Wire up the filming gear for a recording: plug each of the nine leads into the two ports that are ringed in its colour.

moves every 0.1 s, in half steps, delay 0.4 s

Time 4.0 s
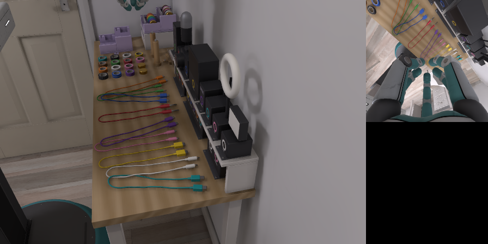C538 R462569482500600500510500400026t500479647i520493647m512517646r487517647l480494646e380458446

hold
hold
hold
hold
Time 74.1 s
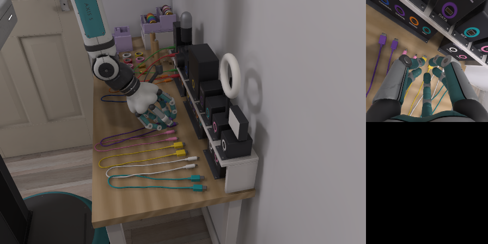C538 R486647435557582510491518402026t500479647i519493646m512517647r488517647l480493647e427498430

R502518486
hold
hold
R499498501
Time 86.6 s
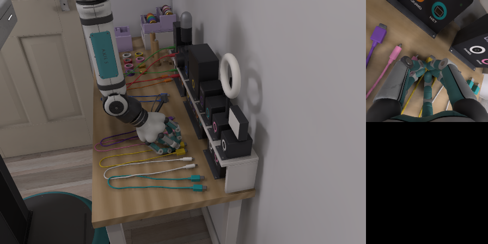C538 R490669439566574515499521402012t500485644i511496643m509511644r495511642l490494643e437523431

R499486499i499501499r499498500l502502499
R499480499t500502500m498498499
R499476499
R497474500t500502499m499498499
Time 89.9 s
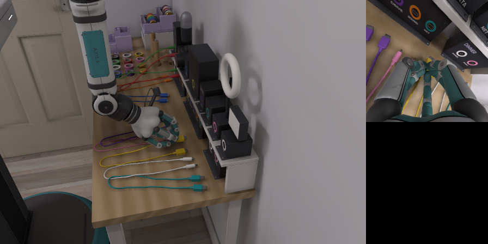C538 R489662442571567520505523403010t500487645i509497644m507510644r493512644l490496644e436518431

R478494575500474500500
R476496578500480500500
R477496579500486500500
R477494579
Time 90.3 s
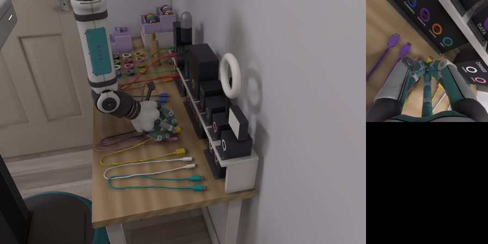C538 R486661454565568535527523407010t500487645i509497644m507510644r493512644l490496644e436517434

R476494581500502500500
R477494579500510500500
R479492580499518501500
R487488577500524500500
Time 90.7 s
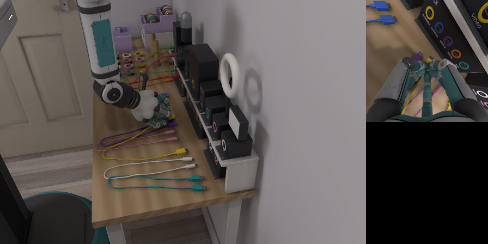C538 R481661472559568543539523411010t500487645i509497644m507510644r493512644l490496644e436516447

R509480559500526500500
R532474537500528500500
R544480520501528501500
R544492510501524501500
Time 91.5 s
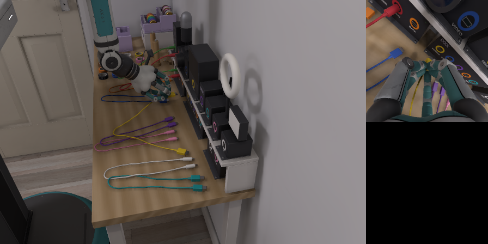C538 R484656498569569524510523403010t500487645i509497644m507510644r493512644l490496644e427512477

hold
hold
hold
R500498497
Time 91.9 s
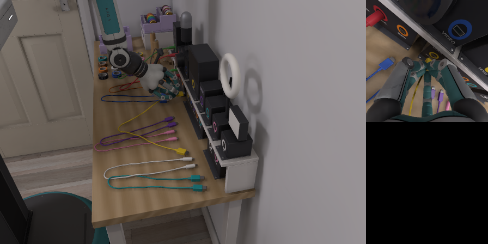C538 R489656499569569521506523403010t500487645i509497644m507510644r493512644l490496644e427513477

hold
R501498496
hold
hold
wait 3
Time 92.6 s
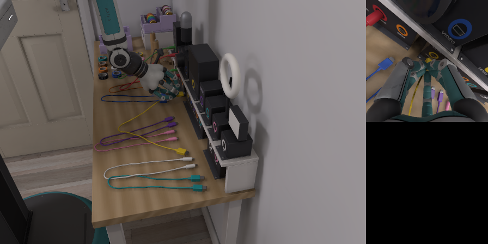C538 R489656498569569521507523403010t500487645i509497644m507510644r493512644l490496644e427513477

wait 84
R503498497
R508500497500502500500
R508500497
R504500498
R503500497
R503502497
R503502497
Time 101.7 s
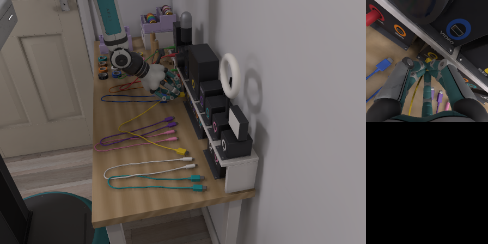C538 R491656498570569520506523403010t500487645i509497644m507510644r493512644l490496644e428513477

R503500497
R504498498
R506498500
R507494501501500493500
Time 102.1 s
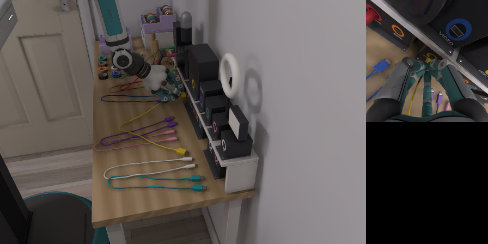C538 R491657498570569520506523403010t500487645i509497644m507510644r493512644l490496644e428514476

R507490501502500489500
R507490501505500486500
R507492501506502481500
R508496500506502478500
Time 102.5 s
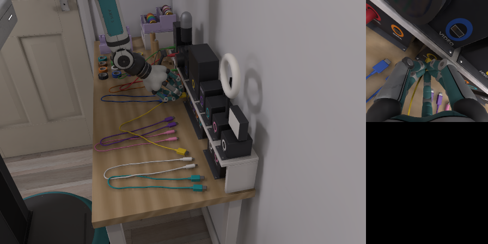C538 R492657498570568520506523403010t500487645i509497644m507510644r492512644l489495644e428515476

R507498501507502477500
R507498501507502474500
R510498501506502476500
R510498501506500484500
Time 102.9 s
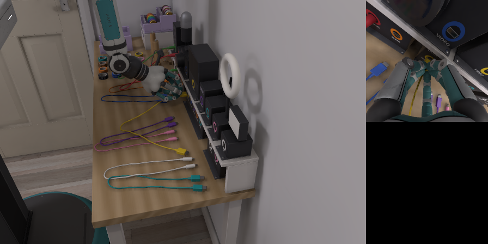C538 R492656498578559522508525403010t500487645i509497644m507510644r492512644l488495645e429519478

R511496502504500493500
hold
hold
hold
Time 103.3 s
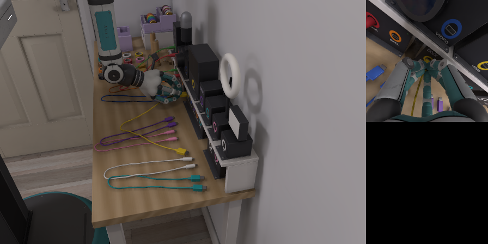C538 R492656498585547523511527404010t500487645i509497644m507510644r492512644l488495644e430526479

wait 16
R516496503502500491500
R519498503504500487500
R521498503505500486500
R519498503504500487500
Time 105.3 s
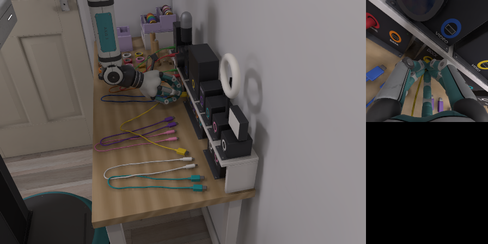C538 R492656498585547523511527404010t500487645i509497644m507510644r492512644l488495644e430526479

R523494504
R526492504
R526492504r501497500
hold
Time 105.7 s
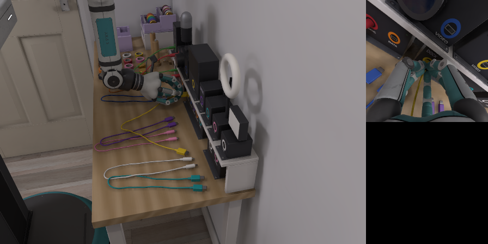C538 R493657498588540524513528405009t500487645i509497644m507510644r493511643l488494644e431530479

hold
hold
hold
hold
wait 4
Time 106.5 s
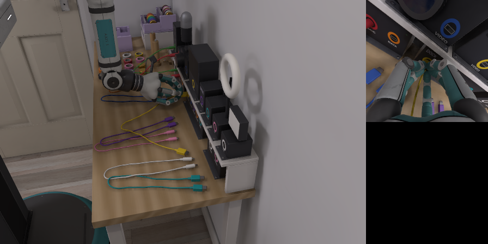C538 R493657498588540524513528405009t500487645i509497644m507510644r492511643l488494644e431531479

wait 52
R524494506
R513494504i499500500m499499499r501498500l504504499
R501494501t500498501i503499502m501502501r499501502l499502501
R499494499t500493501i509497502m505506502r496505502l494500501
R497496497501500496500t500493501i510497502m506507502r496506502l492499501
R491496498t500495501r496506502l492499502
R481494494i504499501m502503501l493499502
R471484493r499501501l498500501
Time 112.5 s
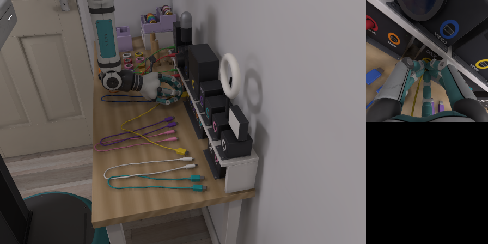C538 R493656498589539524513529405014t500484645i512496645m508512645r491512645l487494645e431531480

R463478488501502501500
R458474478502510507500l501500500
R456472463501516514500
R459472447501522517500
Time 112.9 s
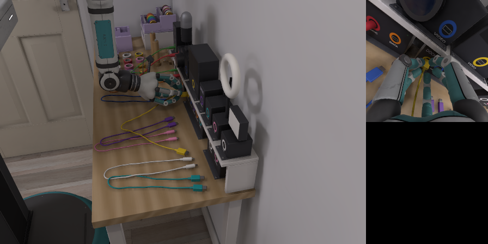C538 R490655497590537524514529405026t500479646i519493646m512517646r488517646l479493647e431531480

R467476435502524518500
R481484426501524520500
R496490421501526520500
R504494420501526520500
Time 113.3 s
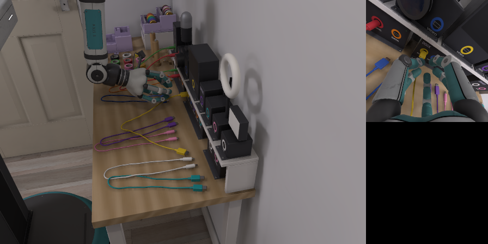C538 R481650491588544517503530405027t500479647i520493646m512517647r487517647l479493647e428523482

R506496419501526520500
R507496420502524518500
R507498420502524518500
R509502419501526520500
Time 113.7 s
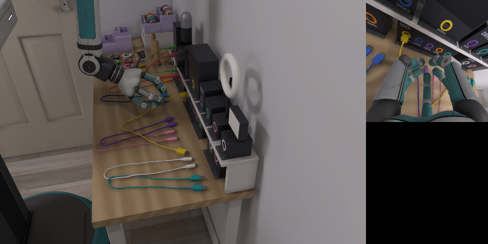C538 R478648473581558499478530407027t500479647i520493646m512517647r487517647l480493647e428510473

R509508422501526520500
R509522430501524520500
R511532440501522517500
R508536456501518514500
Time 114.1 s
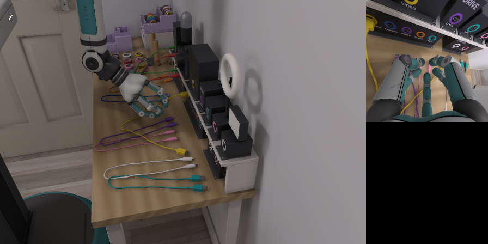C538 R480648455571569486457526414027t500479647i520493646m512517647r487517647l480493647e429503462

R506532470501514511500
R501518484502508507500
hold
R499498499
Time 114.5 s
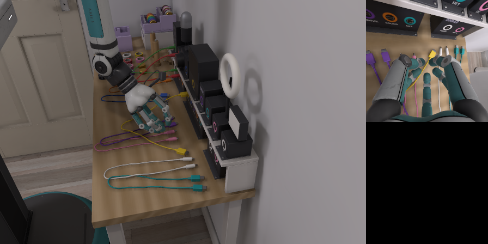C538 R481655441558578476440520422027t500479647i520493646m512517647r487517647l480493647e431505454

hold
hold
hold
hold
hold
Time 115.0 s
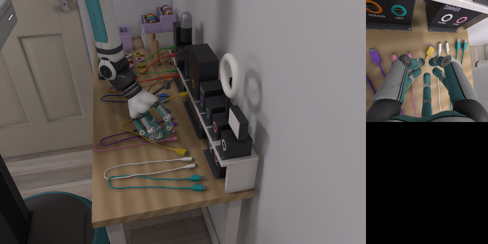C538 R482658439554580475437519425027t500479647i520493646m512517647r487517647l480493647e432507453

hold
R497498500
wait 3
R511506491
R526514483499498499500
R534520480499496499500
R537522480500496500500
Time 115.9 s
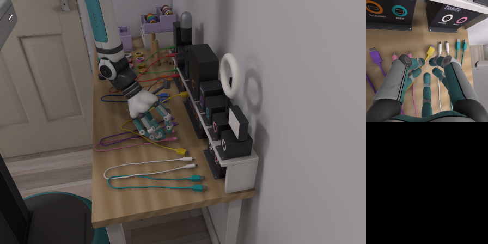C538 R482658440555580475437519425027t500479647i520493646m512517647r487517647l480493647e432507453

R532524480
R525526485500496500500
R518524489
R508522494500500500500
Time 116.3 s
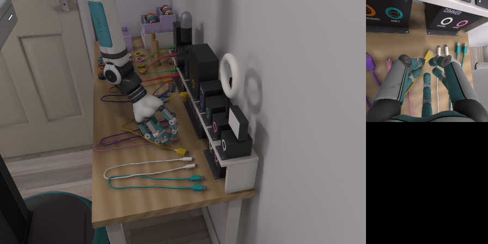C538 R488661436555580475439519423027t500479647i520493646m512517647r487517647l480493647e434512449

R503514497
R500508500t500502500i499501500m499498500r501498500l501501500
R499508499t500502499i497501499m498497499r501497499l502501499
R497508500t500504498i494502497m496494497r502495498l504502498
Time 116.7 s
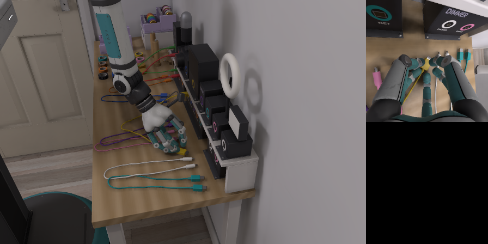C538 R493667434555580476440518422027t500479647i520493646m512517647r487517647l480493647e437518447

R497506500t500505498i493502497m496494497r502495498l504503498
R496506499t500503499i496501498m498497498r500497499l501502500
R494504500t500502499i497501499m498498499r500498499l501502500
R494504500t500502499i498501499m498498498r500497499
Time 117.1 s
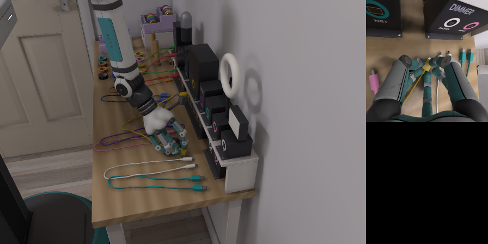C538 R493669434555580476440518422020t500481646i518494646m511515646r492514645l485493645e437520447

Rl501503500
R496504499l500503500
Rr499498500
hold
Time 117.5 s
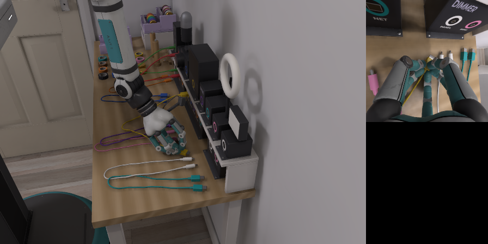C538 R493670434555580476440518422013t500484645i513496643m509511644r494511643l489494643e437520448

Rm497498499
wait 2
R496504499499500499500
R496504499495500490500
R494502500492500482500
R493500502490500478500
R494498500490500478500l500503500
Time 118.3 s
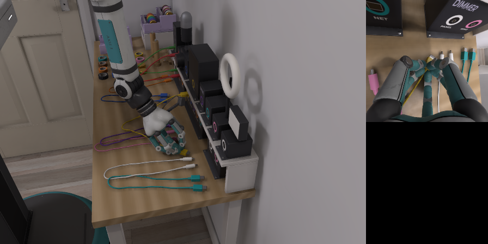C538 R493670434556579476440518422012t500484645i512496643m509511644r495511643l489494643e437520448

R496498499494500486500i499500500
R497496497r499498499
R497492497
R497490497r500497499
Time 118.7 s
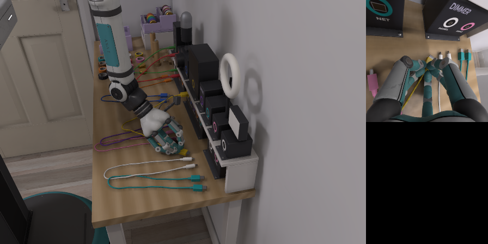C538 R492669434564572472442521421011t500485644i512496643m509511644r495511643l490494643e438524450

hold
Rt500501500
hold
hold
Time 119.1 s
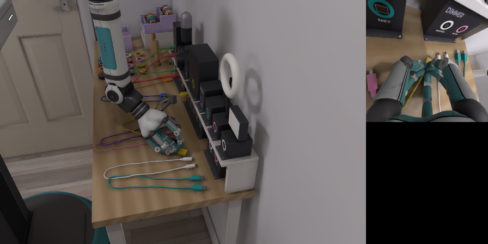C538 R492668434568567470443522421011t500485644i511496643m508510644r494511644l489495644e438525451

Rt500502500i499501500m498498499
R500496500501500499500l502502499
R499488501
R497480500t500502499i498501500m498498499r501496499
R499474499
R500474497m498497499l503503499
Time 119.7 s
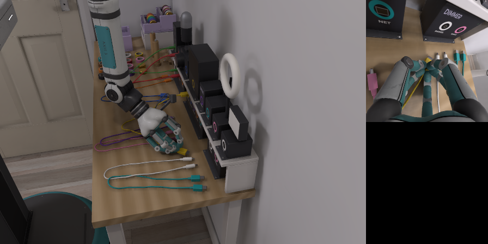C538 R492667434568567470443523421010t500486645i511496643m508510644r493511644l488495644e438524451

R499482499t500502499r502496498
hold
R499498499i498501499
hold
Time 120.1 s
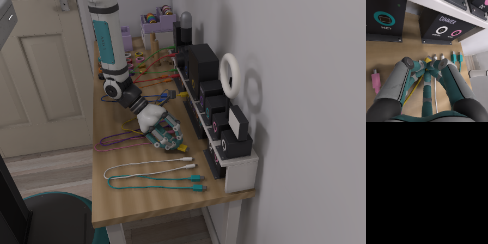C538 R492663434568567470443523421010t500486645i510496644m507510644r493511645l488495644e437520451

hold
Rm498497498
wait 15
R495498514500486500500
R492496527500472500500
R487496529500470500500
R489496527501474499500
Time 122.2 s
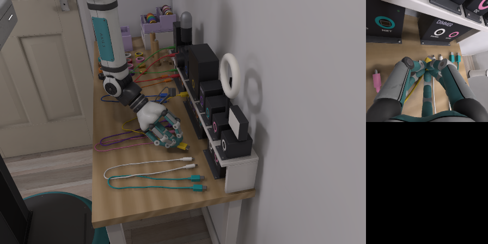C538 R492662434568567470443523421009t500486645i510496644m507509644r494511645l489495644e436519451

R490498526501476501500
R493498526501474501500
R490496529500474500500
R486496533501474499500
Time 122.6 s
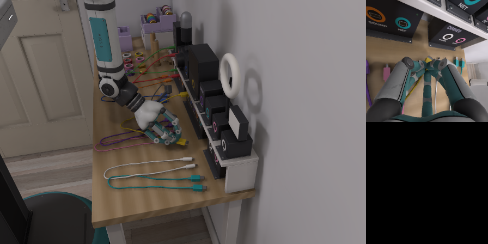C538 R490662440573567483458523412009t500486645i510496644m507509644r494511645l489495644e436518450

R488496537501474499500
R488496537500474500500
R484496553500468500500
R480496570500464500500
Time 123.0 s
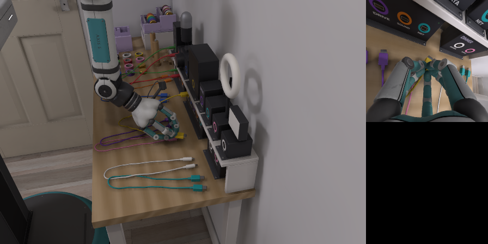C538 R489661447574567497476523406009t500486645i510496644m507509644r494511645l489495644e436518448

R476494578501470499500
R476494581503478500500
R477494582501486501500
R482490580500494500500
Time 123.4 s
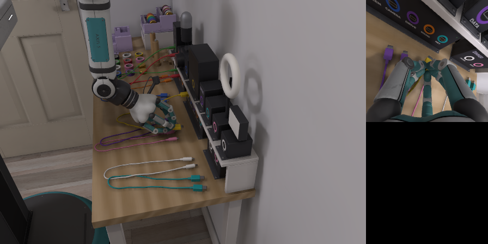C538 R485661459573567514498523403009t500486645i510496644m507509644r494511645l489495644e436517450

R499480564500502500500
R519472544500508500500
R535476526501512499500
R543488512501516499500
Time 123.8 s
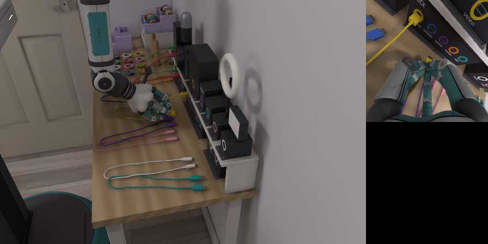C538 R481660477570567525512523403009t500486645i510496644m507509644r494511645l489495644e433516463

R540496506500512500500
R529500504
R514500502500502500500
hold
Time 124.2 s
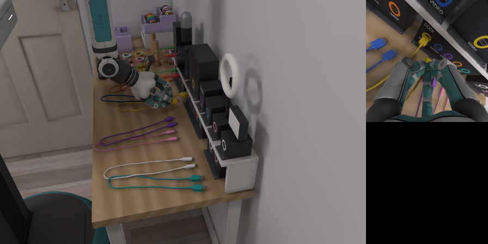C538 R486655486572566520505523403009t500486645i510496644m507509644r494511645l489495644e430513470

hold
hold
hold
hold
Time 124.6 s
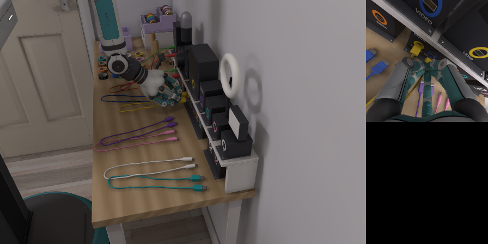C538 R491656487573567517501523403009t500486645i510496644m507509644r494511645l489495644e430513471

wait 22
R504500496500500503500
R510500495
R511500497500502503500
R507500498
R503500500500500500500
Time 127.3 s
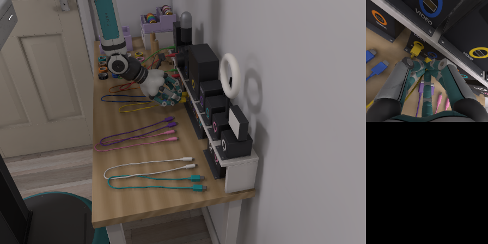C538 R491656487572567517501523403009t500486645i510496644m507509644r494511645l489495644e430513471

R501502499
hold
R503500497
R504500498
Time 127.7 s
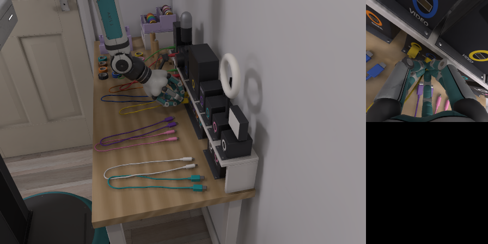C538 R494656487571568516500523403009t500486645i510496644m507509644r494511645l489495644e430514470

R506498500
R507496501501500496500t500502499
R507496501502500489500
R507498501503500484500
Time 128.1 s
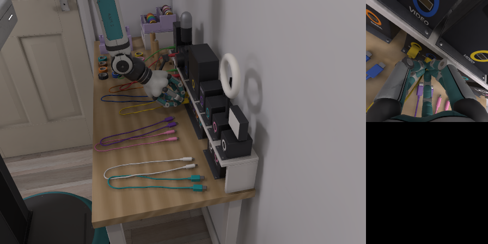C538 R494657487571568516500523403009t500486645i510496644m507509644r494511645l489495645e431514470

R508496500505500483500l504502498
R508496500506500478500
R506498500506500476500
R507498501506500476500
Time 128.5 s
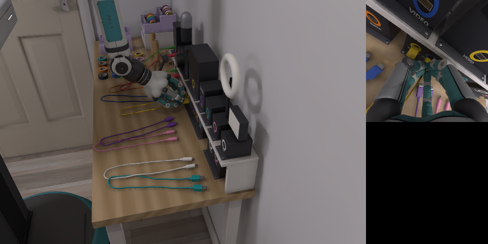C538 R494657487575564517501524403009t500487645i510496644m507509644r493511645l488495645e431517471

R510496501504500477500
R510494501503500484500
hold
hold
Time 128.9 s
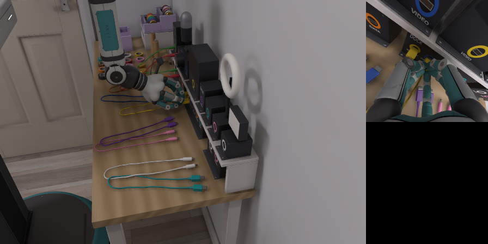C538 R494657487584552519505527404009t500487645i510496644m507509644r492511645l487495645e433524472

hold
hold
hold
hold
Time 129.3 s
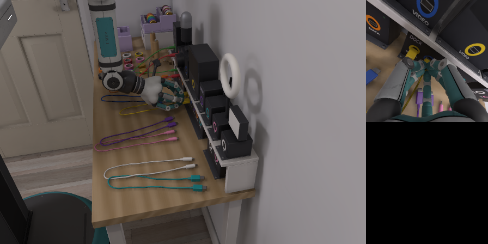C538 R494657487586547519507527404009t500487645i510496644m507509644r493511645l488495645e433526472

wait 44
R506496500
R500496497i500501499m499499499r502496498l503502498
R497496497t500497501i505499501m502503501r498501500l498500500
R496496496t500493502i509497503m505507503r495505502l493499502
R490494496t500493502i509497503m505507502r495506502l492499502
R481492494
R471486493
R464478489
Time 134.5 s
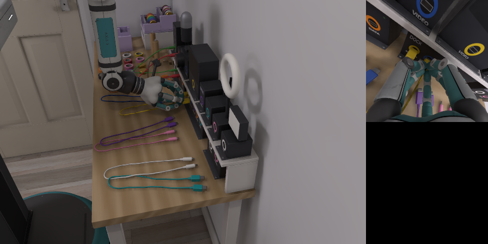C538 R494657487587546520507528404012t500485645i512496644m508511645r492512645l487495645e433526472

R457472472499502507500
R456468453498504514500
R464470430498506520500
R473474411498508523500
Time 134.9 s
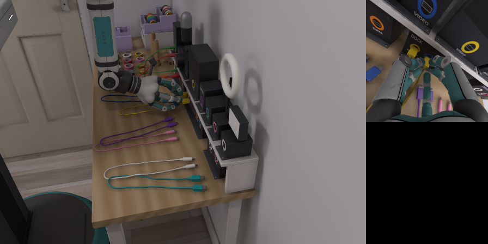C538 R489655486587546520507528404025t500479647i520493647m512517646r488517647l480494647e432524473

R488484397497508524500
R502492394496506526500
R509496392496506526500
R511498392497508524500
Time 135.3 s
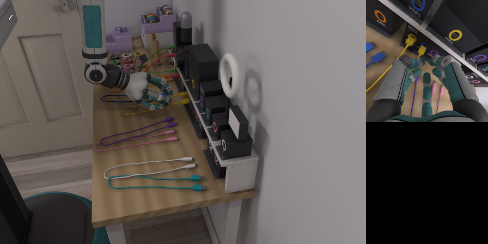C538 R481649474581556516500527404026t500479647i520493647m512517646r488517647l480494647e432510462

R510500393497508524500
R509506395496508526500
R509520409497508524500
R510534426497506521500
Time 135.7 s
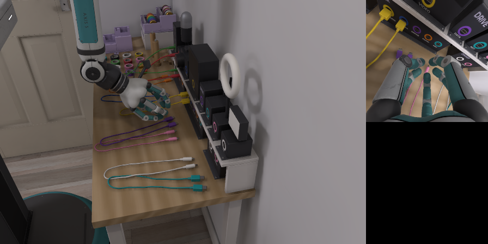C538 R481648454572569511492524403026t500479647i520493647m512517646r488517647l480494647e431503446

R509540449498506517500
R505534467498504511500
R501520484497502506500
hold
